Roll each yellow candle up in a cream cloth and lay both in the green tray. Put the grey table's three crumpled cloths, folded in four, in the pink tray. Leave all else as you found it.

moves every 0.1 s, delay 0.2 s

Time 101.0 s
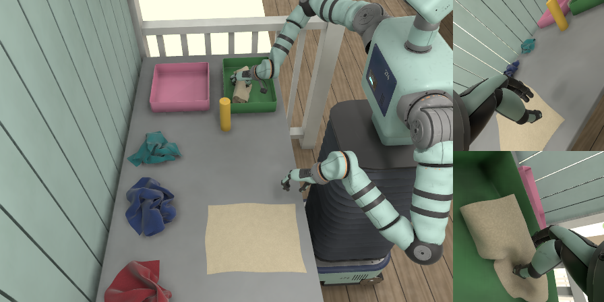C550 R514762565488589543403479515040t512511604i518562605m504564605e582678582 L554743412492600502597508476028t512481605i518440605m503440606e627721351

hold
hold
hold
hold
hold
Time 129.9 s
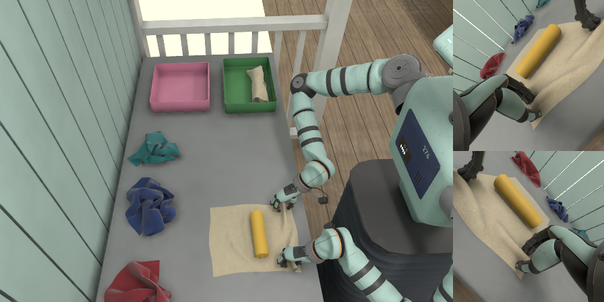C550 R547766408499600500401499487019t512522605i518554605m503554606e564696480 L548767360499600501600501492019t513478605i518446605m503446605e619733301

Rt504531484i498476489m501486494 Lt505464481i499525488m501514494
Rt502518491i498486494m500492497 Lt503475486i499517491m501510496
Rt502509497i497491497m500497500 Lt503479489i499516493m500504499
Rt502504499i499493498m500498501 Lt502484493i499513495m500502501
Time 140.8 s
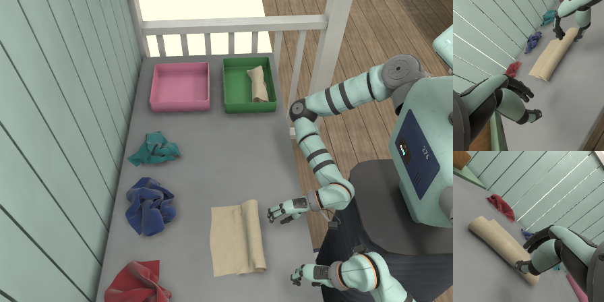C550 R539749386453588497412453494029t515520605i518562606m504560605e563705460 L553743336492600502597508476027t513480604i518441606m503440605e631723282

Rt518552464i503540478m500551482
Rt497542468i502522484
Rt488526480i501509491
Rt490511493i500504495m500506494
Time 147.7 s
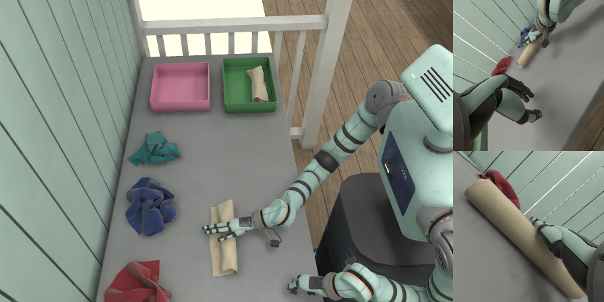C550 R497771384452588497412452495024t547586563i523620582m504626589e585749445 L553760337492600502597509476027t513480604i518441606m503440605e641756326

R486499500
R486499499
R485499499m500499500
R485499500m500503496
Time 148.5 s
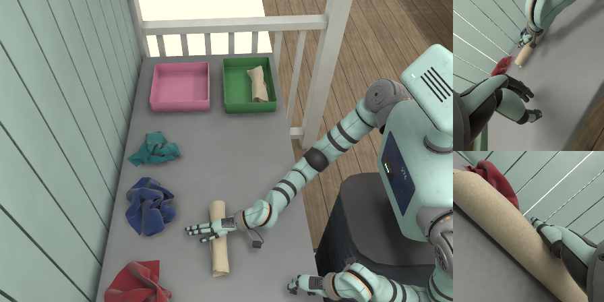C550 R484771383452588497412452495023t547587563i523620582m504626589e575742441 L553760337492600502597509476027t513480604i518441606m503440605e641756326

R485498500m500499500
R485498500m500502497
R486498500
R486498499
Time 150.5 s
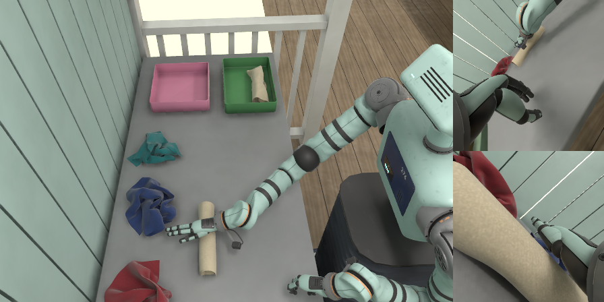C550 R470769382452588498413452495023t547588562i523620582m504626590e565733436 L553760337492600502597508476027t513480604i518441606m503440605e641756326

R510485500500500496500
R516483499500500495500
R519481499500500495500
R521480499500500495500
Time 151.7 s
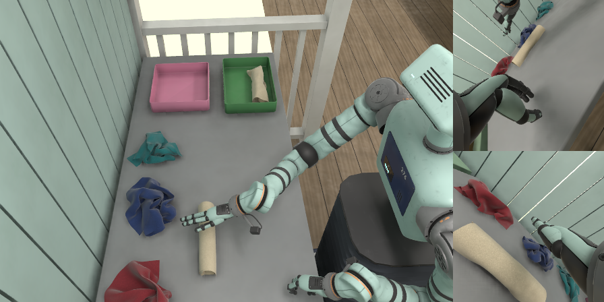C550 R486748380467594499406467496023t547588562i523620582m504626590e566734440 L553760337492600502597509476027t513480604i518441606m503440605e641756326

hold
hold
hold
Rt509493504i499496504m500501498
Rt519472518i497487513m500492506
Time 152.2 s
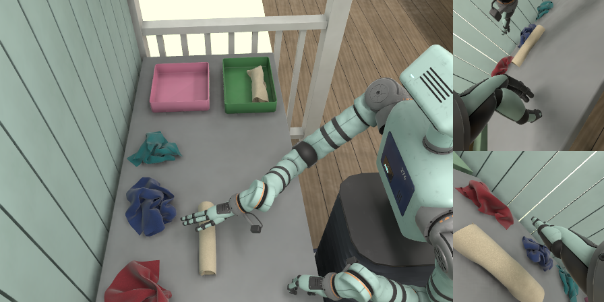C550 R487747380469595499405469495023t547588562i523620582m504626590e565734440 L553760337492600502597508476027t513480604i518441606m503440605e641756326

Rt512447532i496477519m499480512
Rt483428538i496476517m499470513
Rt451427525i498481510m500476507
hold
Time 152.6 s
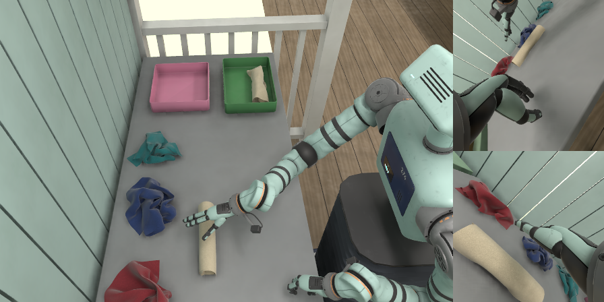C550 R487747380469595499405469495050t560540593i519600599m503605603e565734440 L553760337492600502597508476027t513480604i518441606m503440605e641756326

Rt472473499m500494500
Rm500496500
Rt495496499
Ri500503499
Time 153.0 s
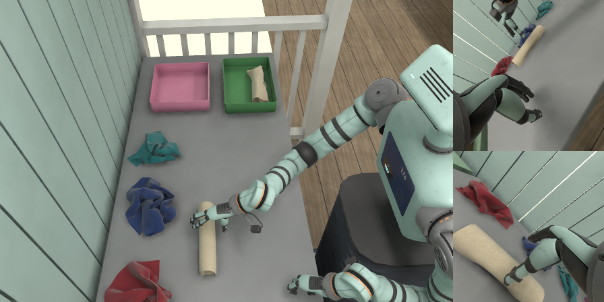C550 R487747380469595499405469495080t516491604i518586605m503591605e565734440 L553760337492600502597509476027t513480604i518441606m503440605e641756326

hold
hold
hold
R500501500500500499500t500504501i500498500m500497500
R498505500500500498500t500507501i500495500m500495500e495494503
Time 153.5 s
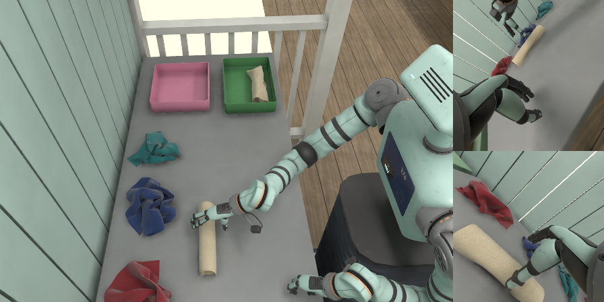C550 R487747380469595499405469495080t513489603i518588605m503590605e565734440 L553760337492600502597509476027t513480604i518441606m503440605e641756326

R496509501500500497500t500506501i500496500m500494500e491491506
R496511501500500496500i500499499m500494500e493493503
R496512501499500496500t500503500m500495500
R497511501499500496500t500502500i500503498
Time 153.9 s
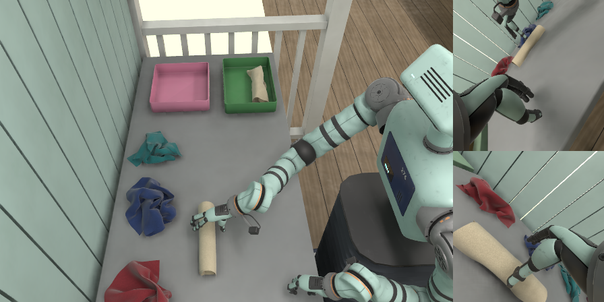C550 R485750380472596499404472495074t513495604i517580607m504584605e562731441 L553760337492600502597509476027t513480604i518441606m503440605e641756326

R499510500500500497500t500501499i500508498m500498500
R500510500500500497500t500499499i500507498
R500510501t500508501i500498500m500496500
R501509501t500501500i500501499m500499500
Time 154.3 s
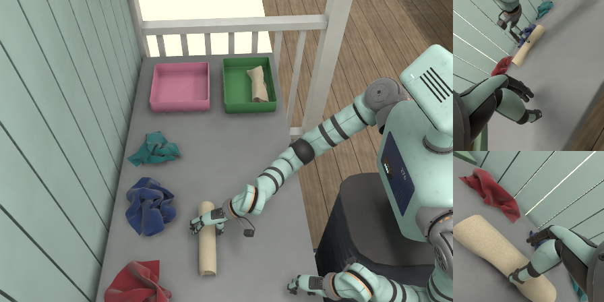C550 R484756380478598499403478496071t513498605i517583606m504580605e562731440 L553760337492600502597509476027t513480604i518441606m503440605e641756326

R501508501i500497500
R501507500t500499500
R501506500t500499500i500497500m500501500
R501504500
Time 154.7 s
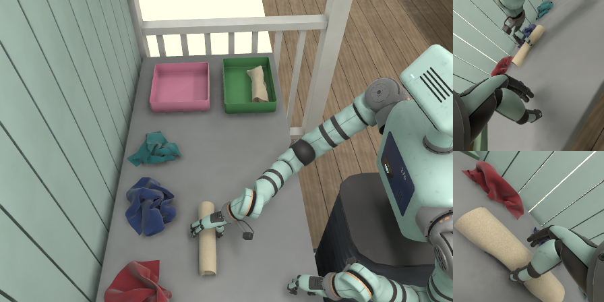C550 R484760380479598499402479496068t513500605i517583606m504578605e563731440 L553760337492600502597508476027t513480604i518441606m503440605e641756326

hold
hold
R501498501
hold
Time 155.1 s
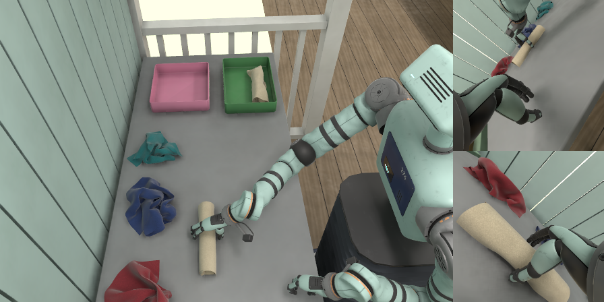C550 R484763380479598499402479496067t513500605i517580606m504579605e563732440 L553760337492600502597509476027t513480604i518441606m503440605e641756326

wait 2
Rt500504500i500496500m500494501
Rt500510500i500490500m500489500
Rt500510500i500489500m500488500
Rt500510500i500490500m500489500
Rt500509500i500496500m500495500
Rt500503500i500495500m500496500
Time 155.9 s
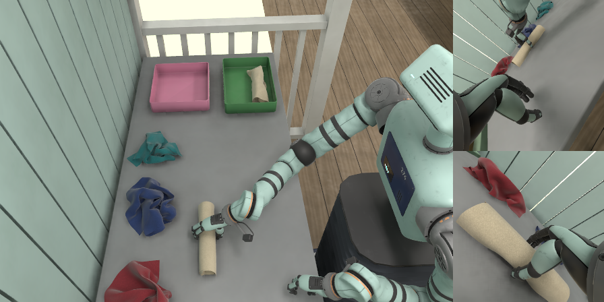C550 R484763380479598499402479496048t513508605i517569606m504568605e563732440 L553760337492600502597509476027t513480604i518441606m503440605e641756326

Rt500503500
hold
Rt500504500
hold
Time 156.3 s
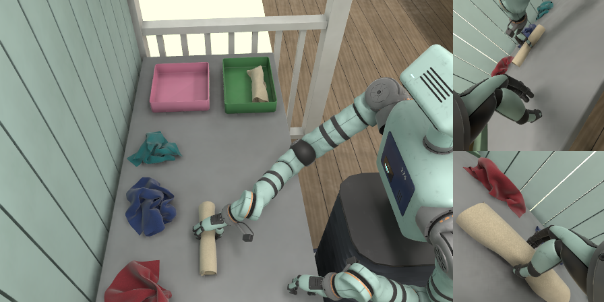C550 R484763380479598499402479496042t513510605i517565606m504565606e563732440 L553760337492600502597509476027t513480604i518441606m503440605e641756326

hold
Rt500505499
hold
Rt500507499i500494499m500497499
Rt501520496i500485497m500492498
Rt502532491i500478494m500487496
Rt503535489i500477493m500487496
Rt503535490
Rt503534491i499478494
Rt502530492i499480495m500488497
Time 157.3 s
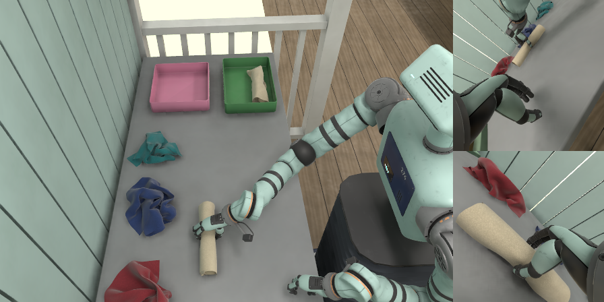C550 R484763380479598499402479496041t513510605i518564605m504564605e563732440 L553760337492600502597509476027t513480604i518441606m503440605e641756326

Rt501523495i499485497m500491498
Rt501515498i500490499m500494499
Rt500511499i500493499m500495499
Rt500512499i500492499
R501497501t501515498i500490498m500493499
R501495501t501521497i500487498m500492499
R502490501t502529494i500482496m500489498
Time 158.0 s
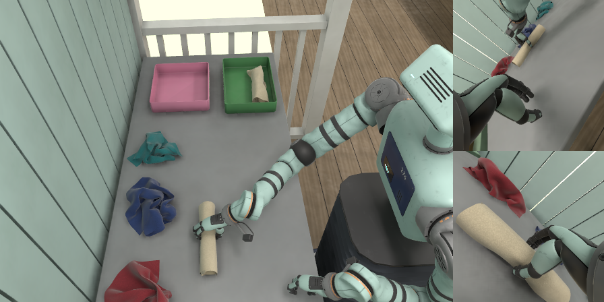C550 R484763380479598499402479496042t513509605i517563605m503564605e563732440 L553760337492600502597509476027t513480604i518441606m503440605e641756326

R504484501m500489497
R508481505e497497509
R512477510500501502500t502527495i499484496m500491497e494496519
R519474517500501503500t501525496i499486497e499501524
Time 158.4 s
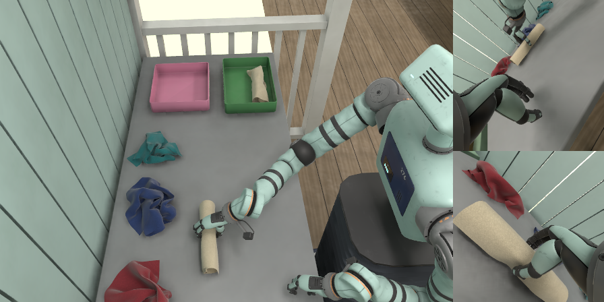C550 R485758380479598498402479496041t513509605i518562606m503563606e563731442 L553760337492600502597509476027t513480604i518441606m503440605e641756326

R526473526500501502500t501523496i500487497m500492498e509509526
R528474529500501502500t501522496i500488497m500493498e514512523
R525478526500501502500t501521497e513511517
R517486517t501520497i500489498
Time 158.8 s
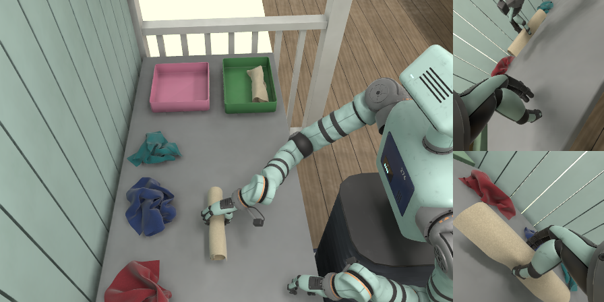C550 R494747389475597498403475497041t513509605i518562606m503563606e566734453 L553760337492600502597509476027t513480604i518441606m503440605e641756326

R507493507501501500500t501522497i500487498m500492498
R502497501t501523496i500487497
hold
hold
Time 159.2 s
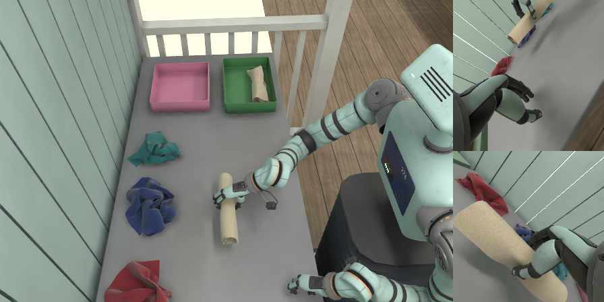C550 R499743395474596499404474498041t513509605i518562606m503563606e568736456 L553760337492600502597508476027t513480604i518441606m503440605e641756326

Rt501522497
hold
Rt501523496
Rt501524496
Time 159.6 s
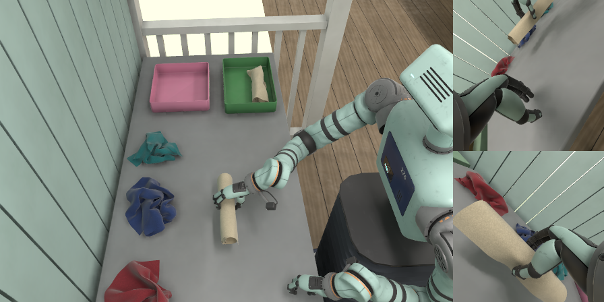C550 R499743395474597499403474498041t513508605i518562605m503563606e568737455 L553760337492600502597509476027t513480604i518441606m503440605e641756326

Ri499487497
Rt502525496
hold
hold
hold
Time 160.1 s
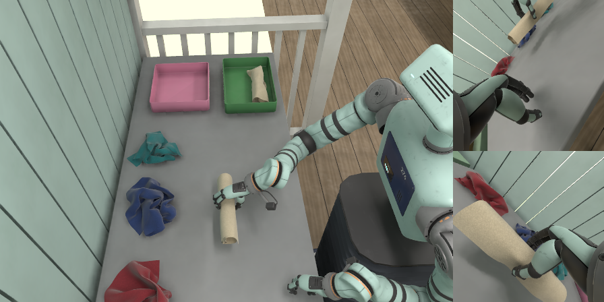C550 R499743395474597499403474498041t512508605i517562605m503563606e568737455 L553760337492600502597508476027t513480604i518441606m503440605e641756326

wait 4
Rt501524496
hold
hold
hold
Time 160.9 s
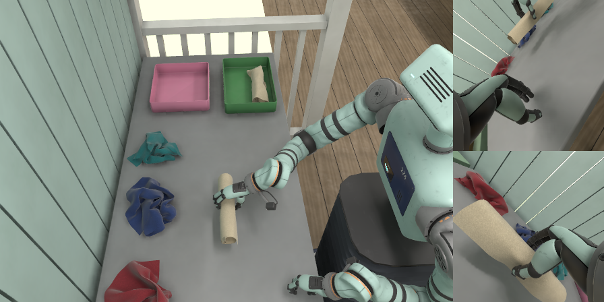C550 R499743395474597499403474498041t513509605i517562605m503563606e568737455 L553760337492600502597508476027t513480604i518441606m503440605e641756326

hold
hold
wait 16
B500499500
B500498500
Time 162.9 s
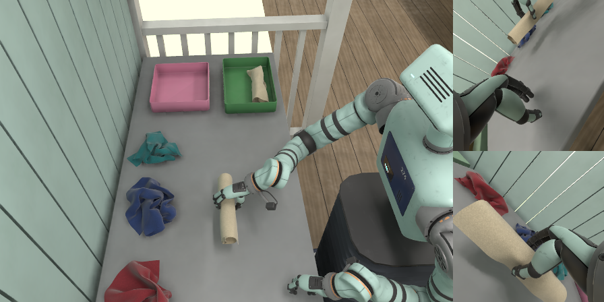C550 R499743395474597499403474498041t513509605i517562605m503563606e568737455 L553760337492600502597508476027t513480604i518441606m503440605e641756326

R501498501 B501497500
B501495500
B501494500
B501493500
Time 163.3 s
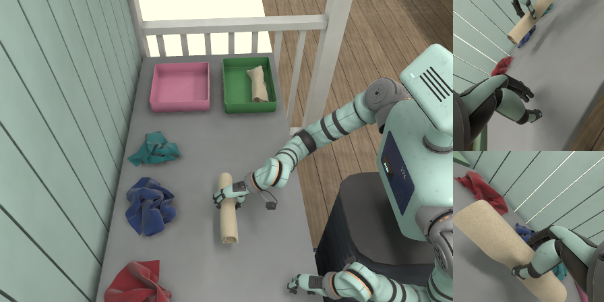C550 R499743396474597499403474498041t513509605i517562605m503563606e568737457 L553760338492600502597509476027t513480604i518441606m503440605e641756328

B501493500
B501492500
B502491500
B502490500
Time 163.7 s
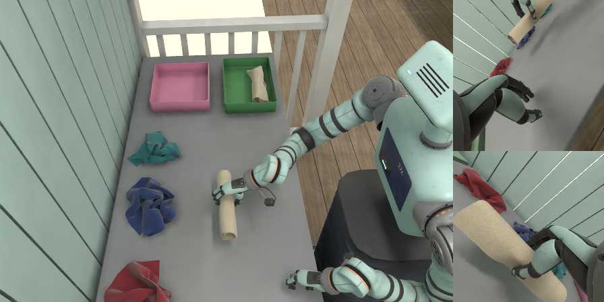C550 R498743399474597499403474498041t513509605i517562605m503563606e567737459 L552760340492600502597508476027t513480604i518441606m503440605e640756330

B501490500
B501490500
B502490500
B502490500
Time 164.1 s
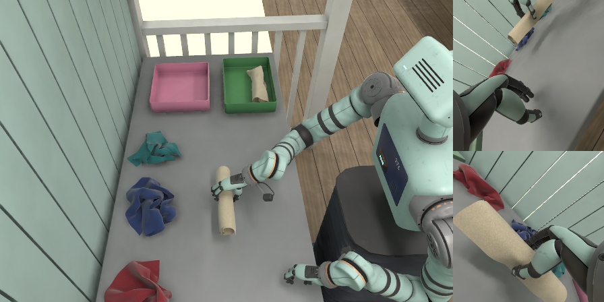C550 R498743403474597499403474498041t513509605i517562605m503563606e567737463 L551761345492600502597508476027t513480604i518441606m503440605e639756334

B501490500
B501491500
B502491500
B502491500
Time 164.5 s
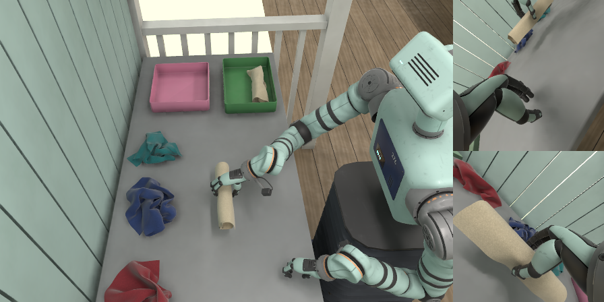C550 R497743408474597499403474498041t513509605i517562605m503563606e566737469 L550761350492600502597508476027t513480604i518441606m503440605e639756340

B501492500
B501494500
B501495500
B501495500
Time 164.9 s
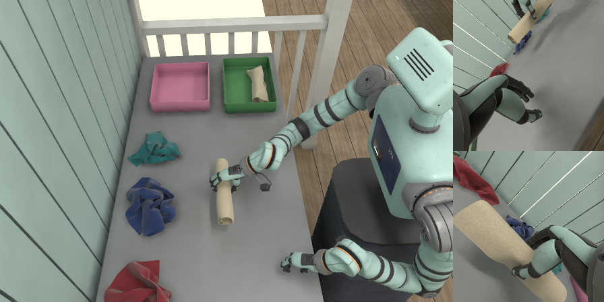C550 R496743412474597499403474498041t513509605i517562605m503563606e565737472 L550760353492600502597508476027t513480604i518441606m503440605e638756343

B500496500
B500498500
hold
B500499500
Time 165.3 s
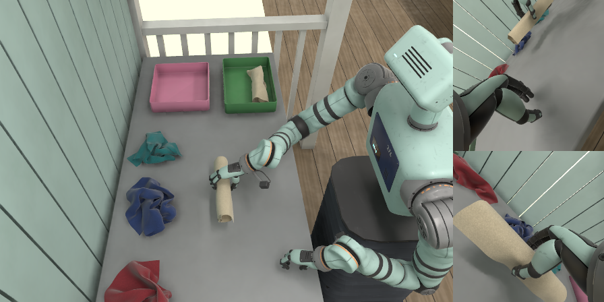C550 R496743414474597499403474498041t513509605i517562605m503563606e565737474 L549760355492600502597508476027t513480604i518441606m503440605e638756345

B500498500
B501498500
B501497500
B501495500
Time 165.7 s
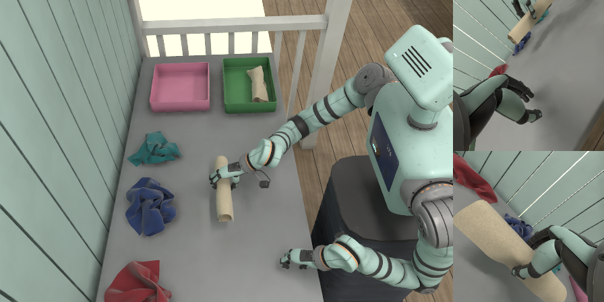C550 R496743414474597499403474498041t513509605i517562605m503563606e565737475 L549760356492600502597509476027t513480604i518441606m503440605e637756345

B501494500
B501493500
B501492500
B501492500
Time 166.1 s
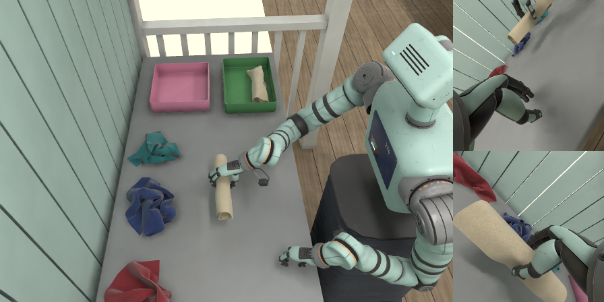C550 R495743416474597499403474498041t513509605i517562605m503563606e564737476 L549760357492600502597508476027t513480604i518441606m503440605e637756347

B501491500
B502491500
B502490500
B501490500
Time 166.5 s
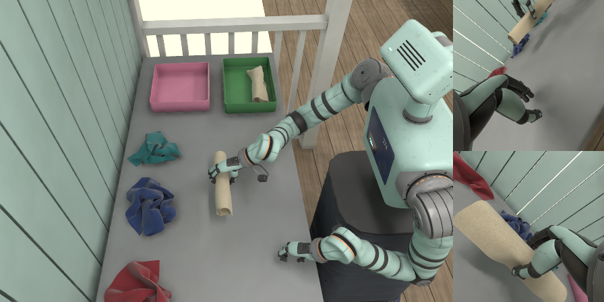C550 R495743420474597499403474498041t513509605i517562605m503563606e564737480 L548760361492600502597508476027t513480604i518441606m503440605e636756351

B501490500
B502490500
B502490500
B502490500
